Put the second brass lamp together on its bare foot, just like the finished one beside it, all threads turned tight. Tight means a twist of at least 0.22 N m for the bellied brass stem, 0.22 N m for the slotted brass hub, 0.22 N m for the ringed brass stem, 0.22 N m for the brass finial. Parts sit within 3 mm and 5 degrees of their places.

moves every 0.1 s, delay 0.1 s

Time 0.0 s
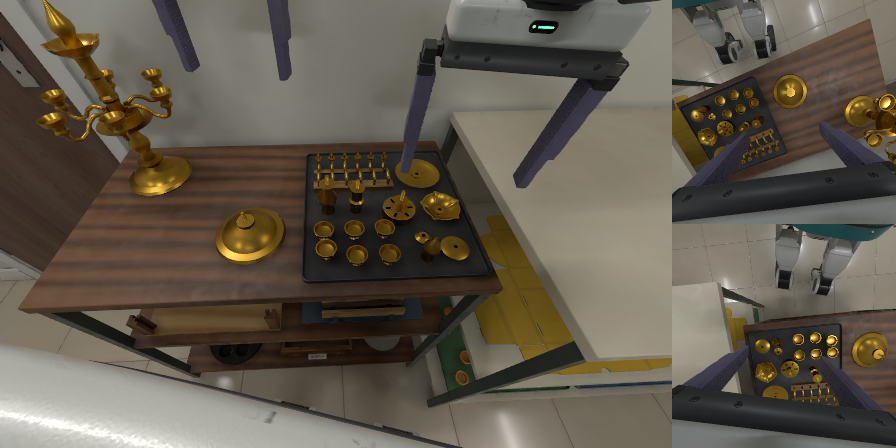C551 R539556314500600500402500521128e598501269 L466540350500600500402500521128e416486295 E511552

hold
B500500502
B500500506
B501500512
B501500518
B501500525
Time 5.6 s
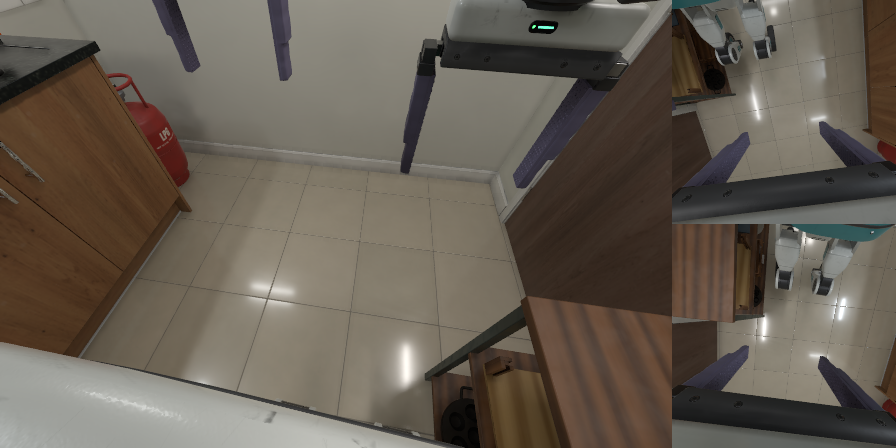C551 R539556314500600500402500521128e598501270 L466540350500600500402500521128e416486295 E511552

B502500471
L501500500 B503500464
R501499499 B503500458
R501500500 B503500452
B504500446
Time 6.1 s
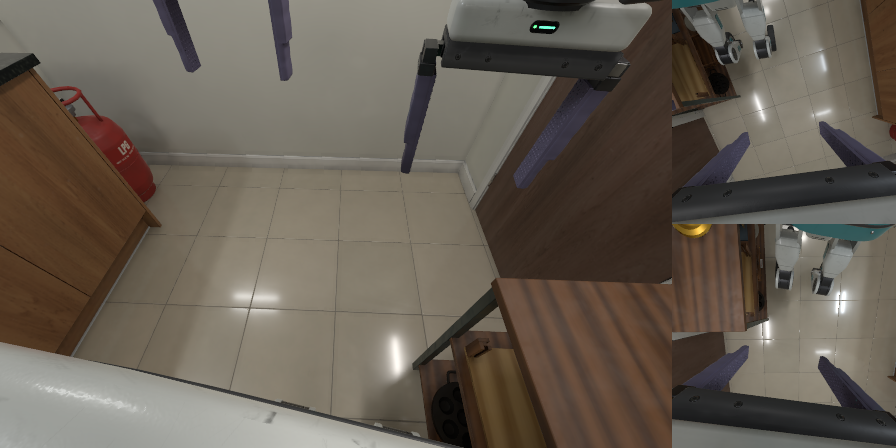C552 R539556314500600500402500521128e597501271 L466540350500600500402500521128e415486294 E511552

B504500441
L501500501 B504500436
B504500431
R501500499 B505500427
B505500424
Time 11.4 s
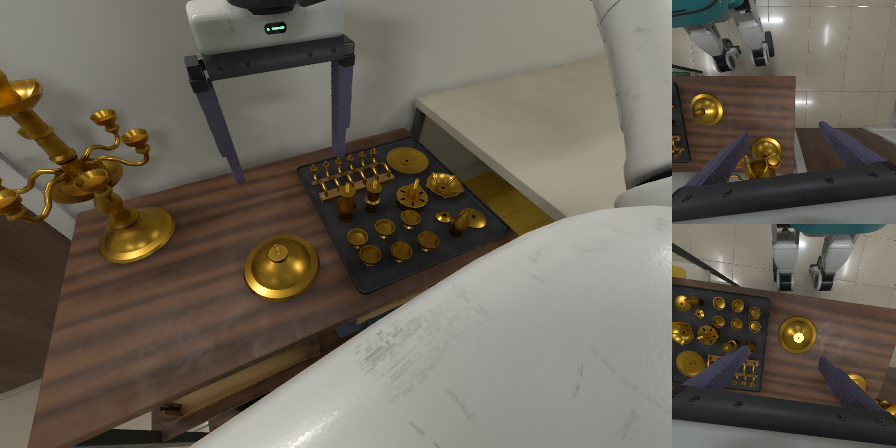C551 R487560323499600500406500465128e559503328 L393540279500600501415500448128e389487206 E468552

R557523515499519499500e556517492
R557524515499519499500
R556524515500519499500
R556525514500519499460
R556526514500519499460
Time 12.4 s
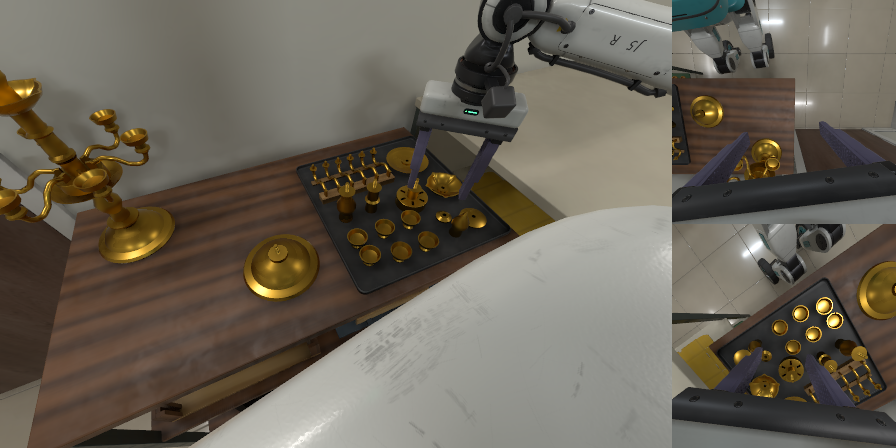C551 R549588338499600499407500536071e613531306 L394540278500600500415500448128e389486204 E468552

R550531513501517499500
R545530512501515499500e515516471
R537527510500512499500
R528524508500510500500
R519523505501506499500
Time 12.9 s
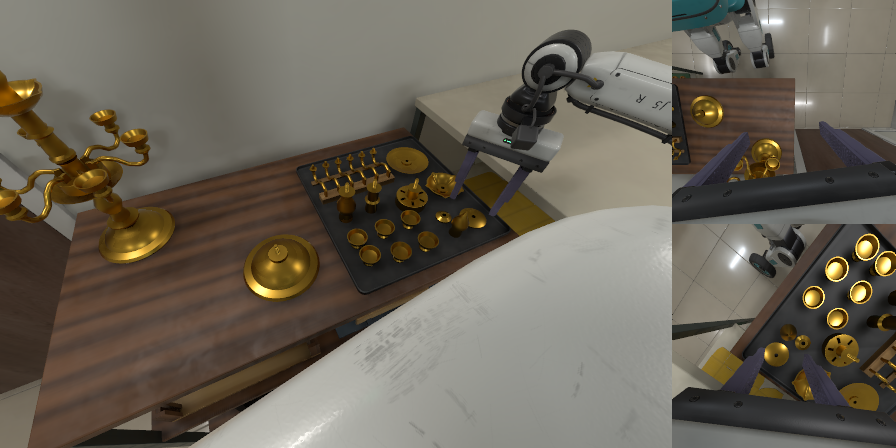C551 R573604344500600499420500561070e623540289 L394540278500600500415500448128e389486204 E468552

R510519503501503499500
R504511501
hold
R500500500
hold
R500501500
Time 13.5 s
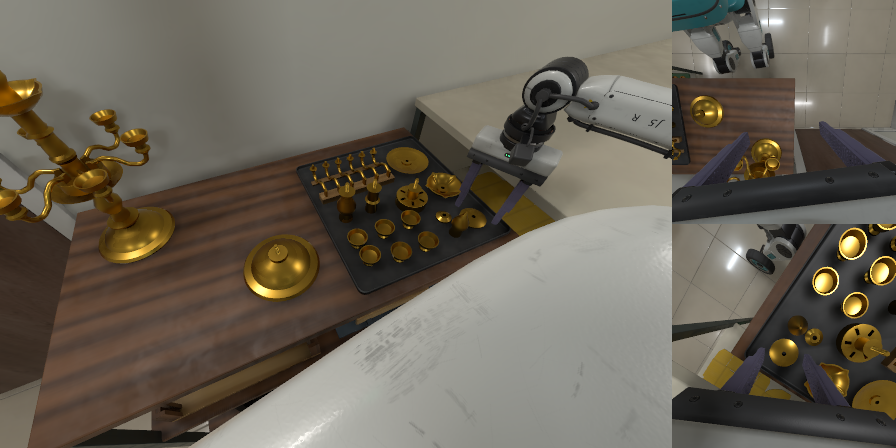C551 R577611345500600500423500564070e624541287 L394540278500600500415500448128e389486204 E468552

R499507500
R499514499
R500514499
R500510500
R500506500
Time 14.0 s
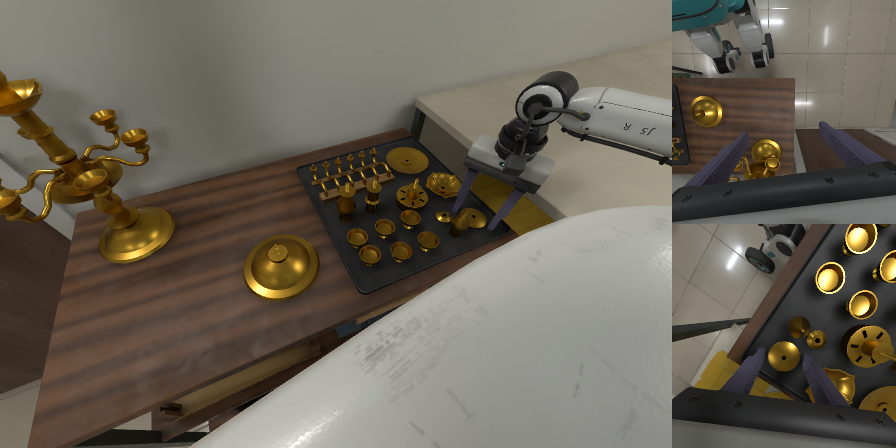C551 R577616345500600500423500564070e624540287 L394540278500600500415500448128e389486204 E468552

hold
hold
hold
R500499500500501501460
R500499500500501500460
R500500500500500500460
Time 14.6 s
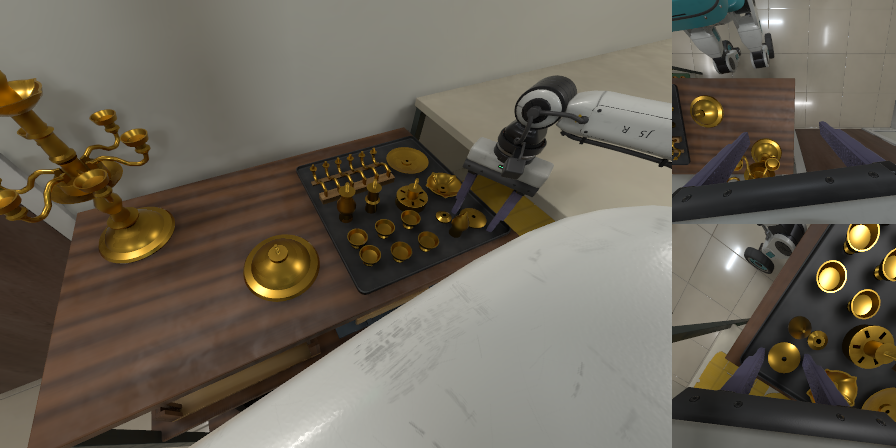C551 R577617345500600500424500565070e624540287 L394540278500600500415500448128e389486204 E468552

hold
R500500500500500500460
R500500500500500500490
R500492500500500500490
R500476500500500500490e501504497
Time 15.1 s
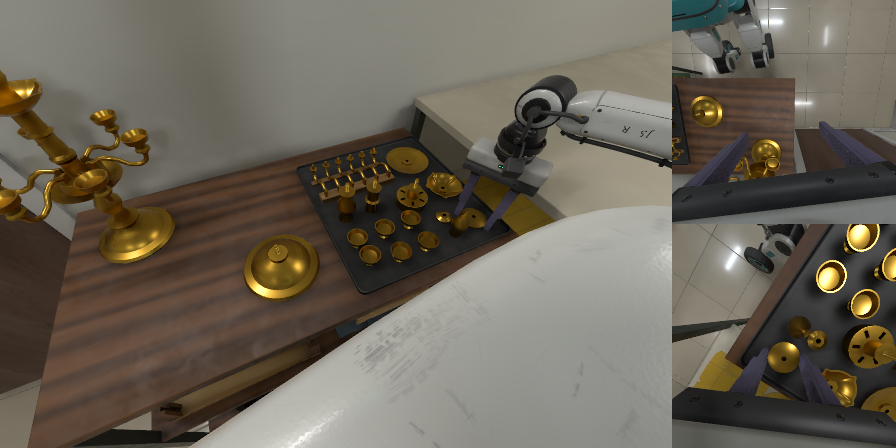C551 R577616345500600500424500565057e624540287 L394540278500600500415500448128e389486204 E468552

R500464500e500504499
R499458500e499501502
R494460498499499500500e497498507
R486464496500498500500e494495513
R472474493500496499500
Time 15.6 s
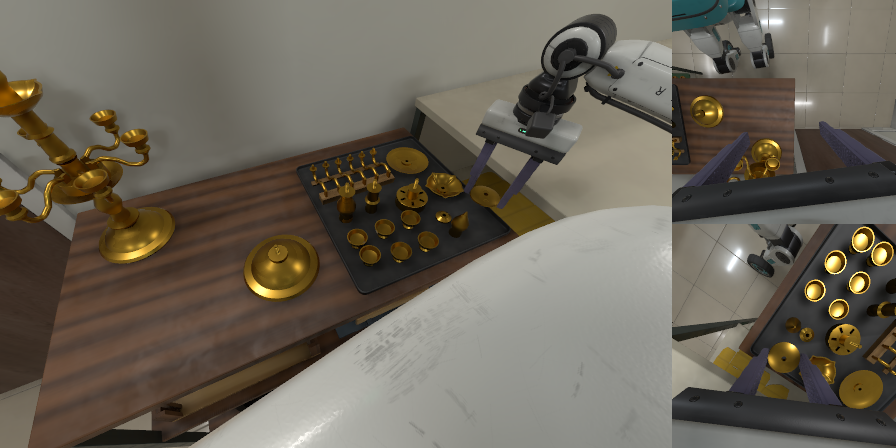C551 R575597344500600500423500564057e624541287 L394540278500600500415500448128e389486204 E468552

R456486488500494500500
R445494485500492500500
R441498483499491500500
R439499483499491501500
R438500483500491501500e466477538
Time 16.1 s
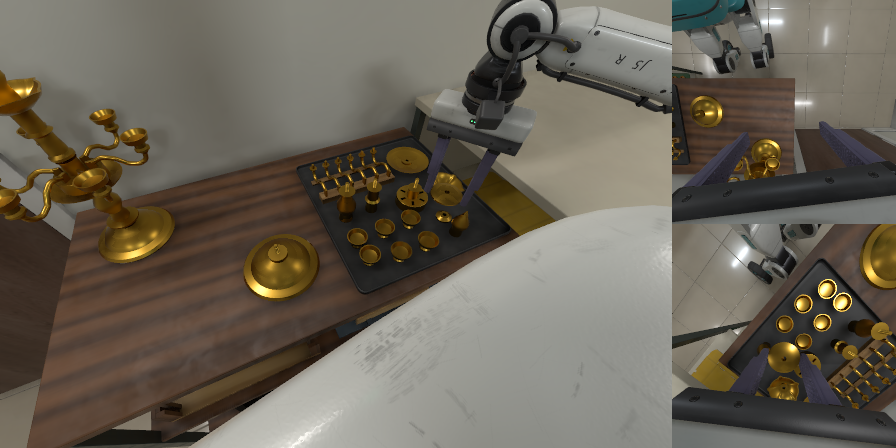C551 R549591337501600500415501553057e616533302 L394540278500600500415500448128e389486204 E468552

R438499483500491501500e460475538
R438498483500492501500e454476536
R438499482499492501500e449480533
R438498483500491502500e444482528
R437498484500491502500e441483523
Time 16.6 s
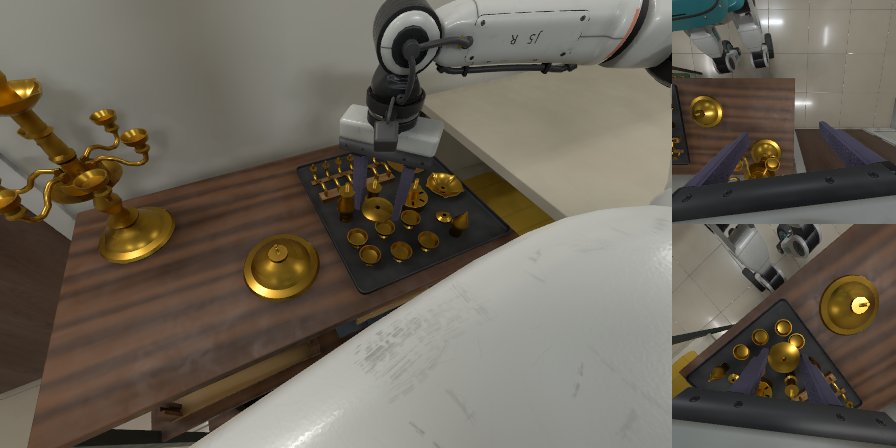C552 R518591329502600500408501540057e592521323 L394540278500600500415500448128e389486204 E468552

R437498483500491501500
R438498484500491501500
R439498484500492501500
R447502486500493501500
R459506490500494502500
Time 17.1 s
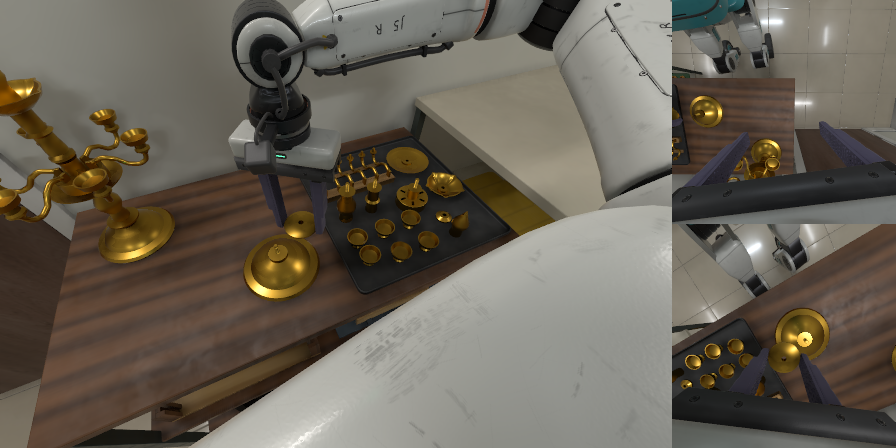C552 R485590320502600500403502524057e558515332 L394540278500600500415500448128e389486204 E468552

R474513494500496502500
R487519498
R496518500e496505501
hold
hold
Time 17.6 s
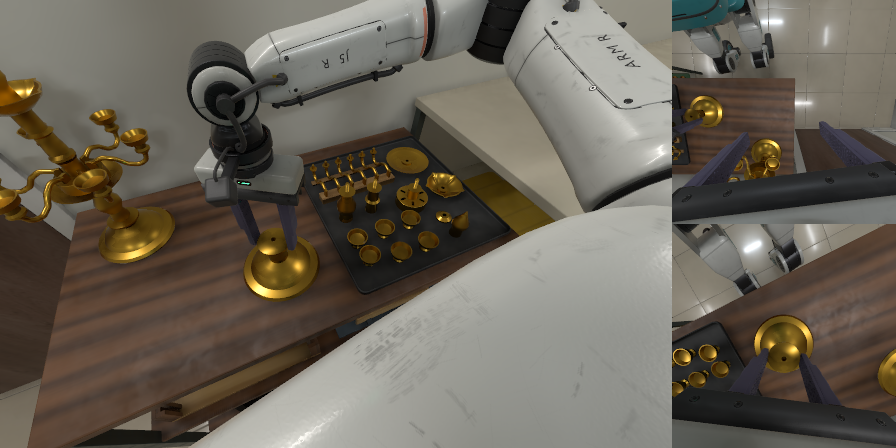C552 R472598317500600500402500518057e545518333 L394540278500600500415500448128e389486204 E468552

hold
R500500500
R500501500
R501503500501500499500
R501505500
R500506500
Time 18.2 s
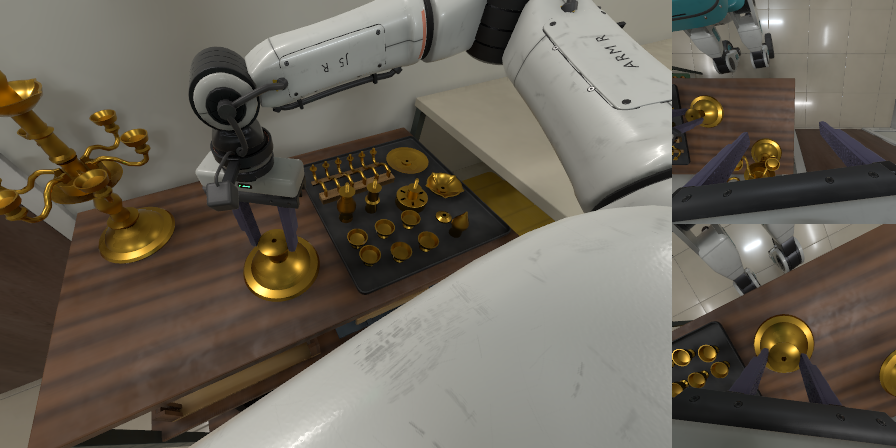C552 R473599317501600501402501518057e544518333 L394540278500600500415500448128e389486204 E468552

R500505500
hold
hold
hold
R500504500
R500509500
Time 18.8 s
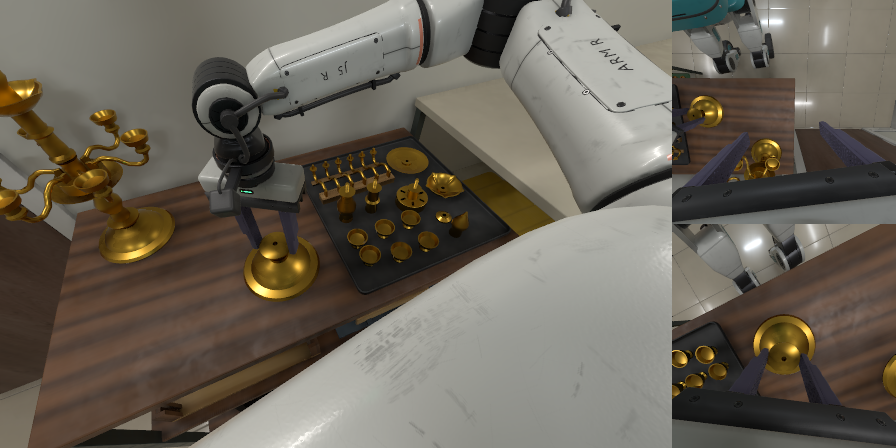C551 R473601317501600501402501518057e544519333 L394540278500600500415500448128e389486204 E468552

R500512500
R500511500500499500513
R500506500
hold
R500501500
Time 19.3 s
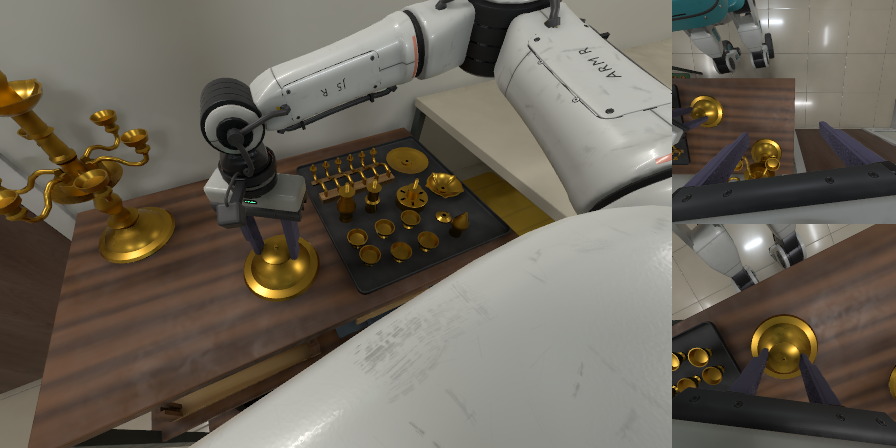C551 R472605317501600501401501517057e543521333 L394540278500600500415500448128e389486204 E468552

hold
hold
R502487501500501500500
R504475504
R510471510500502501500
R518474516500503500500
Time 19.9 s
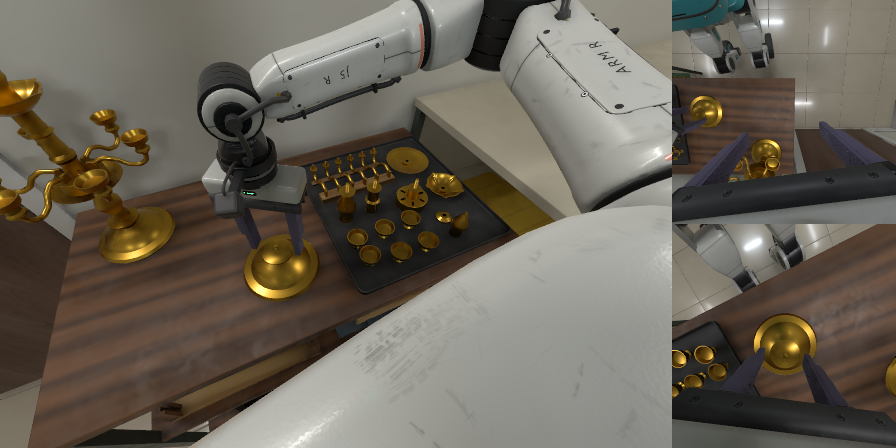C551 R473600318501600501402501518070e545519333 L394540278500600500415500448128e389486204 E468552

R525476524500505500500
R531477530499506500484e537491497
R539480537499508500500
R543484541500509500500
R541490540500508499500
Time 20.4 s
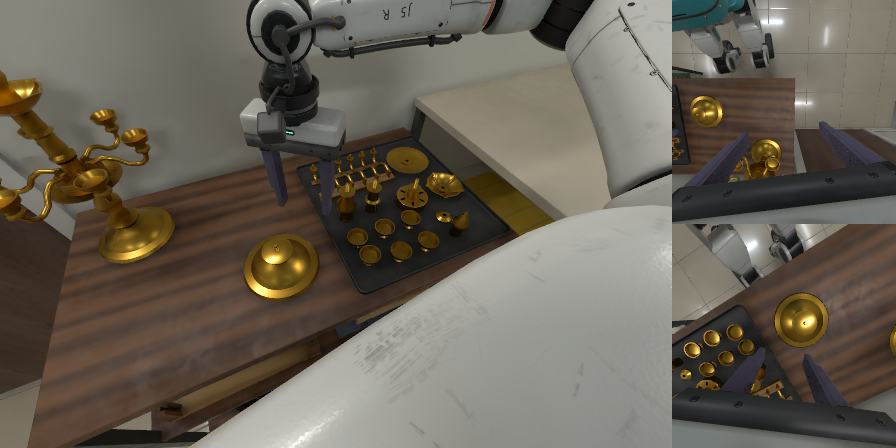C551 R489587332500600500404500528070e564515332 L394540278500600500415500448128e389486204 E468552

R536497535500507499500
R525506524500505499500
R514512513
R506509505 L500500500
R502503502501501500500
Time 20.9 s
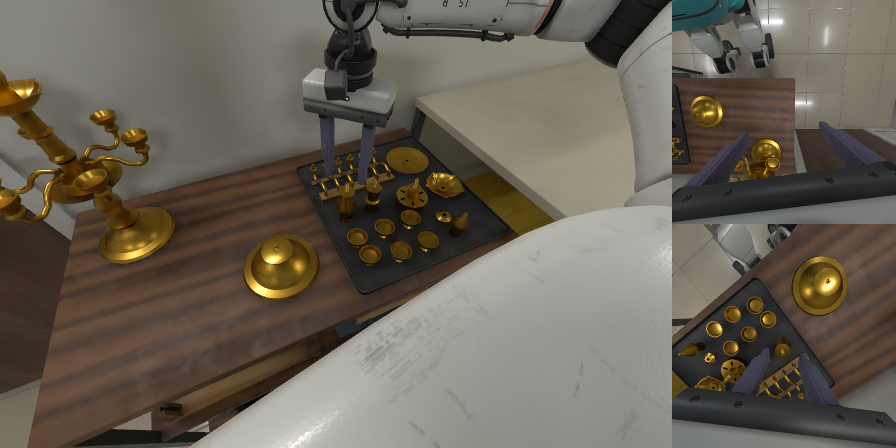C551 R505587347500600499407500538054e578519329 L394540278500600500415500448128e389486204 E468552

hold
hold
R499513499
R499527499e498506502
R500534499
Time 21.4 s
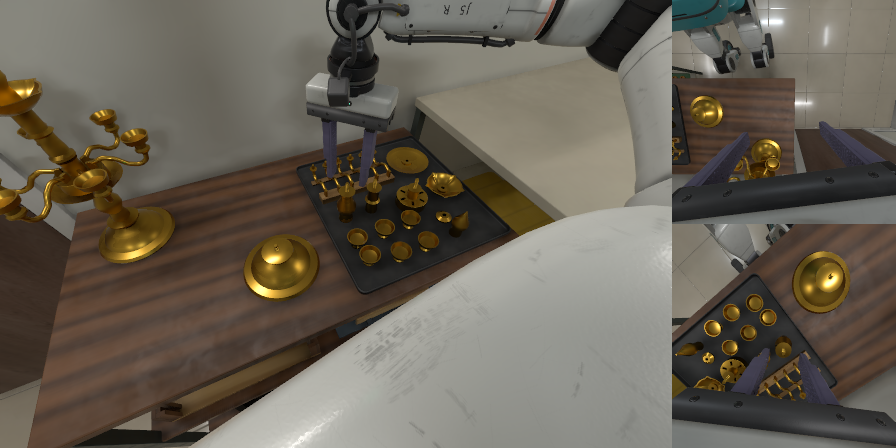C551 R506590348500600500408500539054e579520329 L394540278500600500415500448128e389486204 E468552

R500534500500499500500
R501531499
R500525499
R500518500
R500512500
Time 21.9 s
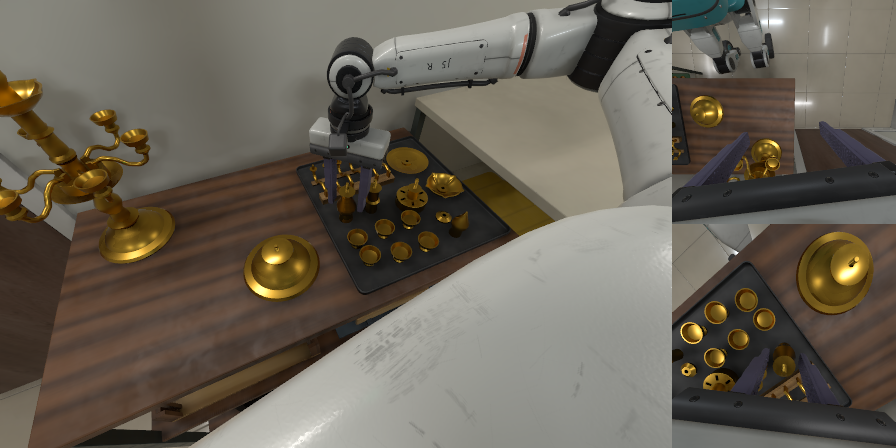C552 R506607347500600500408500538054e577525330 L394540278500600500415500448128e389486204 E468552

R500506500
hold
hold
R500500500500500500460
R500500500500500500460
R500500500500500500460
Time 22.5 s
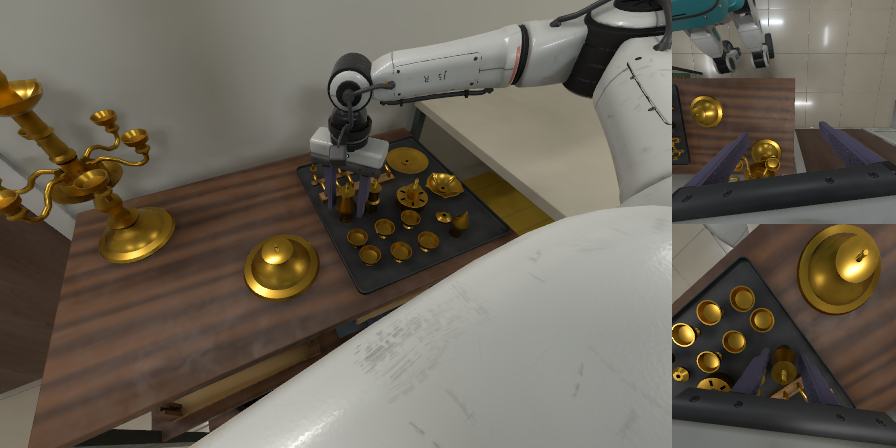C551 R506610347500600500408500538054e577527331 L394540278500600500415500448128e389486204 E468552

R500500500500500500460
R500498500500500500490
R500487500500500500490
R499476500500499500490
R495474496500493500500
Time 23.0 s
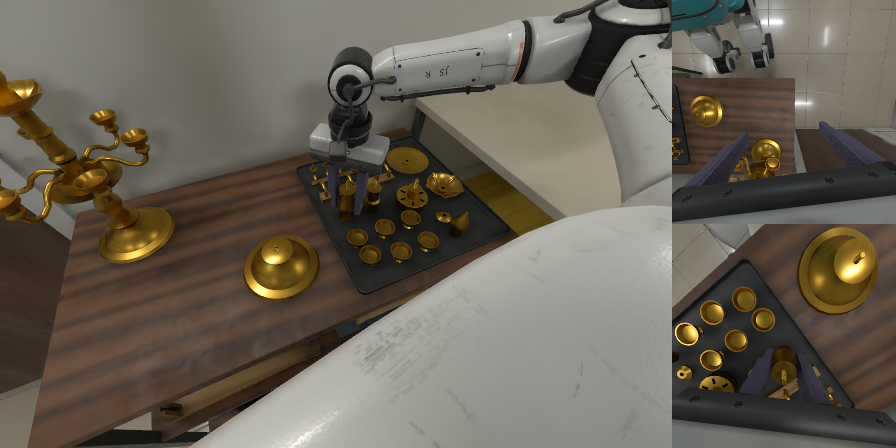C552 R506607347500600500407500538041e577526330 L394540278500600500415500448128e389486204 E468552

R491478492500485500500
R484480485500474500500e488489502
R478480479500463500500e482488503
R473480474500454500500e476490504
R470480472500449500500e473491504
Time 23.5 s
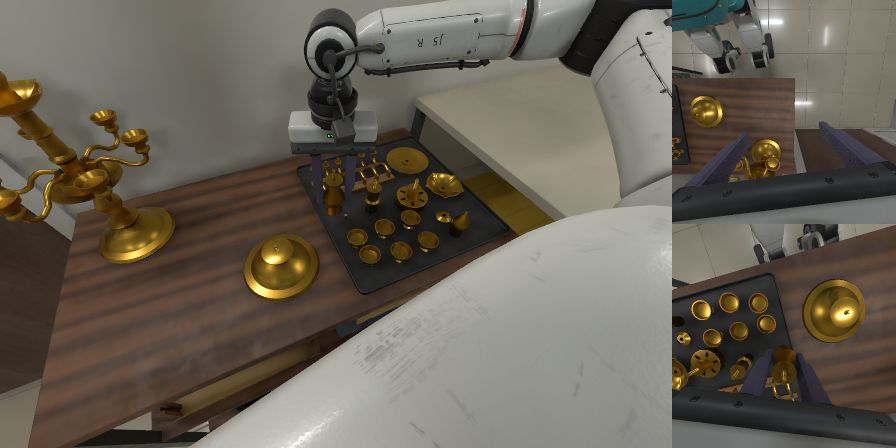C551 R498596340500600500400500491041e573521331 L394540278500600500415500448128e389486204 E468552

R468482471500446500500e470490503
R468485470500446500500
R469487470500446500500
R470489471500448501500
R474494476499456501500
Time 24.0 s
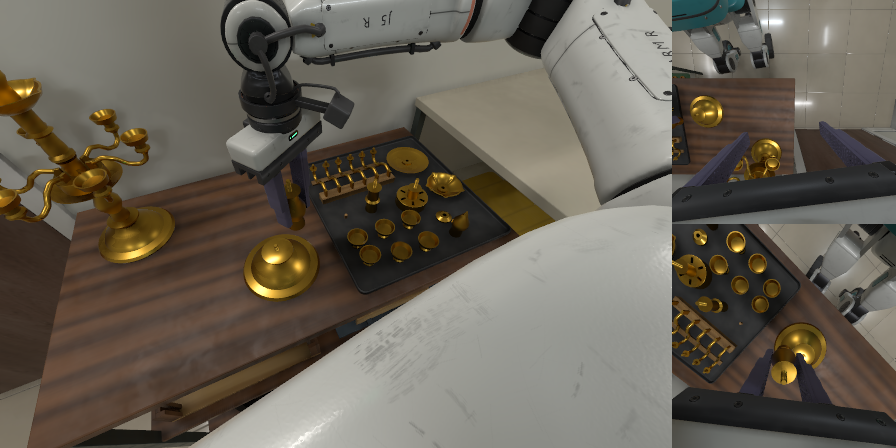C552 R482588325501600501447501415041e556517333 L394540278500600500415500448128e389486204 E468552

R480499482499466500500e478499499
R489507489500480500500
R495513495500492500500
R499510498500497500500
hold
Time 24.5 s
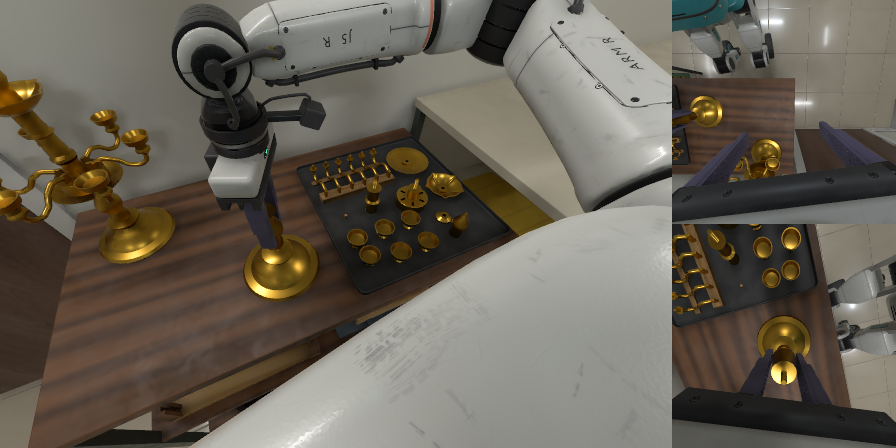C551 R473590317501600500498500400041e545519333 L394541278500600500415500448128e389486204 E468552

hold
hold
R500501501
R500503500500501501500
R501505500
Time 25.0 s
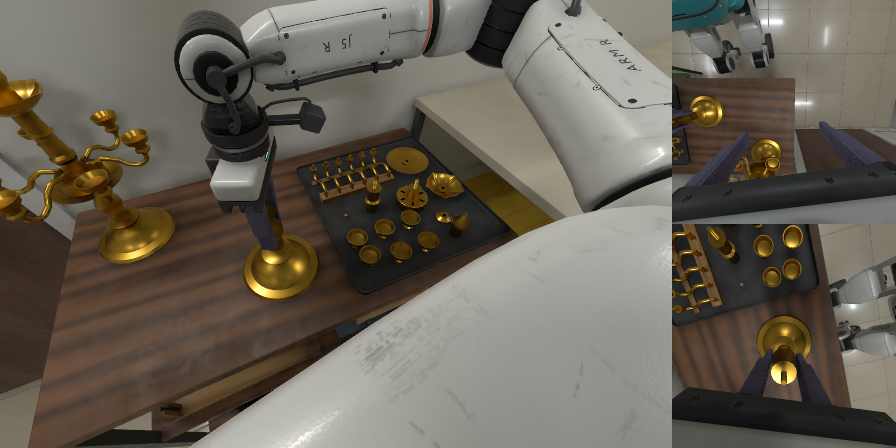C552 R473591317500600500499500400041e545519333 L394541278500600500415500448128e389486204 E468552

R500505500
hold
hold
hold
hold
R500502500
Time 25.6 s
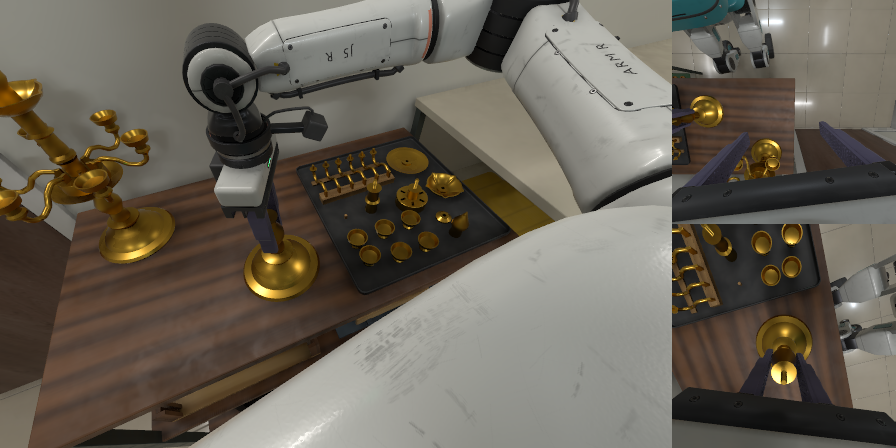C552 R473594317500600500498500400041e546520333 L394540278500600500415500448128e389486204 E468552

R500505500500504500500
R500504500500524500500
R500501500500546500500
R500500500500557500500e498492498
R500500500500559500500
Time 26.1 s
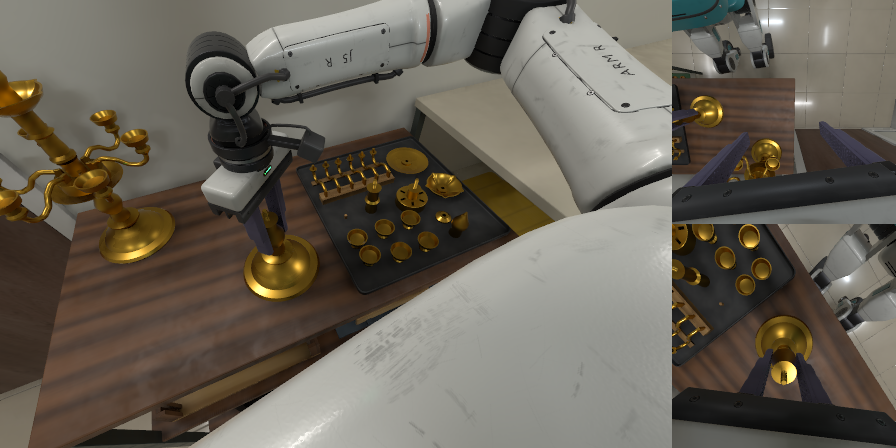C551 R473595317500600500453500412041e546521334 L394540278500600500415500448128e389486204 E468552

R500500500500558500500
R500500500501558500500
R500500500501559500500e498493498
R500500500500559500500
R500500500500558500500
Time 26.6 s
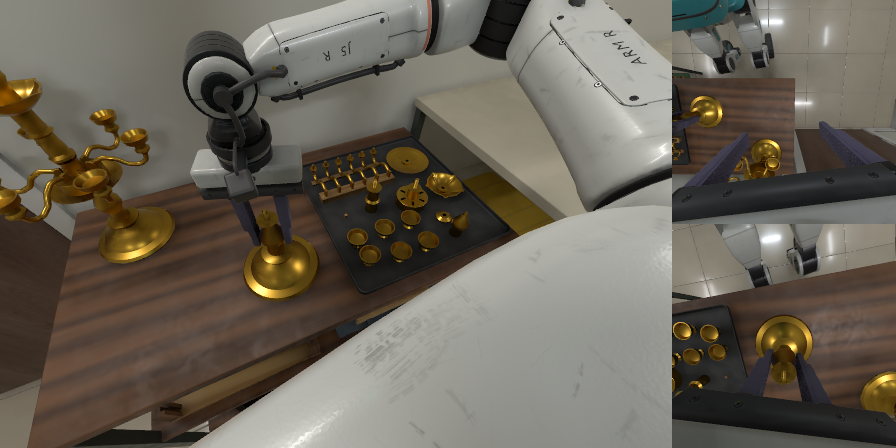C551 R473595317500600501400500504041e545517333 L394540278500600500415500448128e389486204 E468552

R500500500500558500500e498492498
R500500500500559500500
R500500500500559500500
R501500500500558500500e499491497
R501500500500558500500
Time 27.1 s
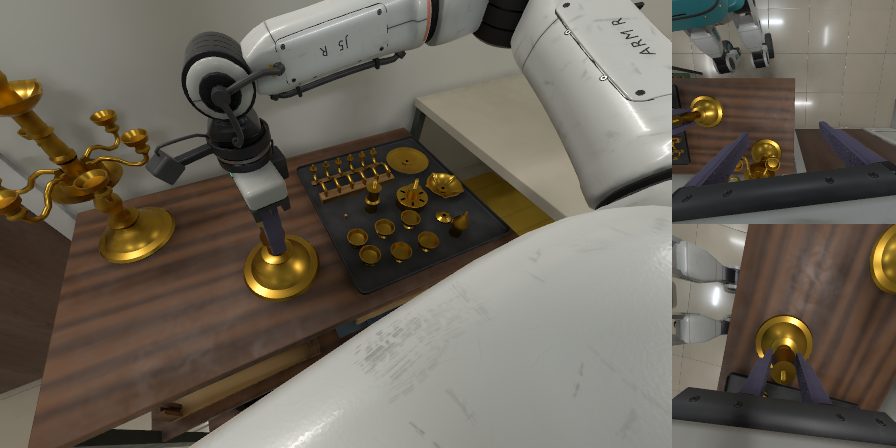C551 R472595317501600500449500586041e544513332 L394540278500600500415500448128e389486204 E468552

R501500500500559500500
R500500500501559500500
R500500500501559500500e498489496
R501500500501558500500
R501500500501558500500
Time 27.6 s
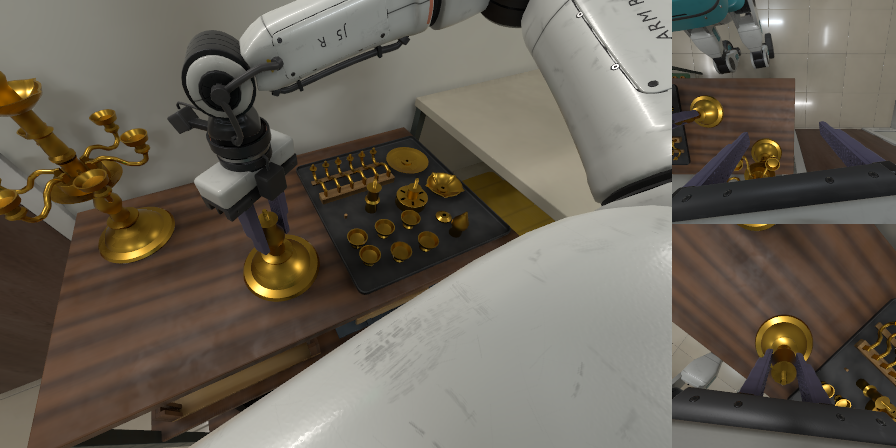C551 R472595317500600499564500577041e544508330 L394540278500600500415500448128e389486204 E468552

R501500500500559500500e497489495
R500500500500559500500
R500500500500558500500
R500500500500558500500
R500500500500559500500e495487493
